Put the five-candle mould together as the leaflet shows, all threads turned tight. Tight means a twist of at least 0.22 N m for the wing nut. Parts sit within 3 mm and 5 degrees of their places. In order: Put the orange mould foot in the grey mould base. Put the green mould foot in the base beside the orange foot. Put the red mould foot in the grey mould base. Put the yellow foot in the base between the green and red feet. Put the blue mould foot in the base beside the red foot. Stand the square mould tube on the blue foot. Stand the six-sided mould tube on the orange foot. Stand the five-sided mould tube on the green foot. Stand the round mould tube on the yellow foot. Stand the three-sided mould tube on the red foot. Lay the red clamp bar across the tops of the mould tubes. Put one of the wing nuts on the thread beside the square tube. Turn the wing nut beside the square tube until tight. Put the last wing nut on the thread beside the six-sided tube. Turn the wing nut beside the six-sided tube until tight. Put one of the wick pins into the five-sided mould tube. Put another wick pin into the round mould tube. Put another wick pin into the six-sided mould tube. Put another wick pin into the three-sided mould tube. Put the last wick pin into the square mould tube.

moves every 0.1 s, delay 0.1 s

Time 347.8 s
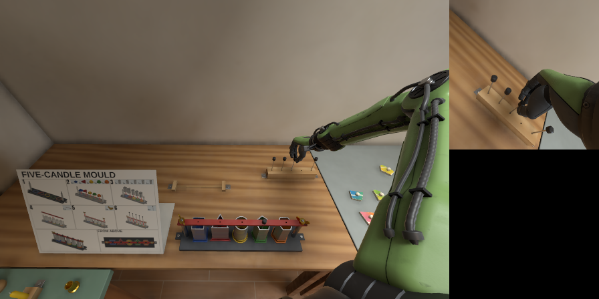C543 R572640385500600500480500598009t515534625i524559626m507558626r490540566e586536315

Rt501509497i499496498m499496498r500500498
Rt501515494i499494497m499493496r500500497
Rt501516494i499493497
Rm500493497r500500497
Ri498492498m500492497r500500497
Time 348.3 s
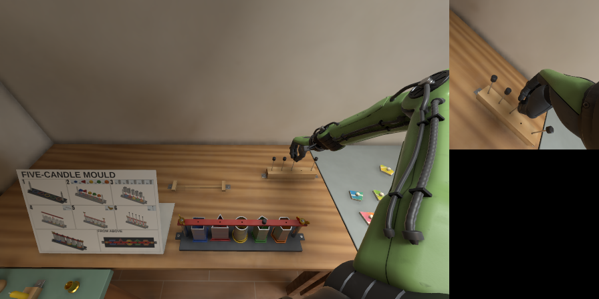C543 R572640385500600500480500598005t516537624i524558625m506557625r490540563e586536315

hold
Rr500498498
hold
Rm500493497r500498498
Rr500499499
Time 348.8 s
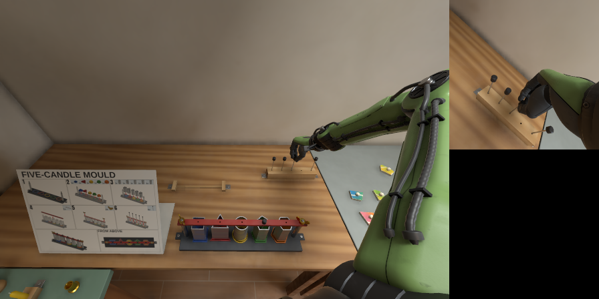C543 R572640385500600500480500598005t516537624i523557625m506557625r490539560e586536315

hold
hold
Ri499492497
hold
hold
hold
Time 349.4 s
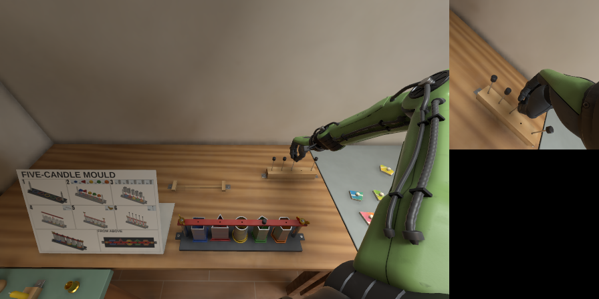C543 R572640385500600500480500598005t516537624i524557625m507557625r490538559e586536315

R500499500
R500494500e500494500
R500486500e500485500
R499477499e501479499
R499474499e502476498
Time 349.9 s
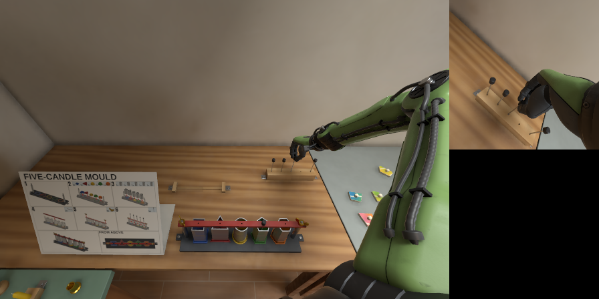C543 R572639385500600500480500598005t516537624i524557625m507557625r490538559e586537315

R500475499e501476499
R500480499e499479501
R500489500e499488501
hold
hold
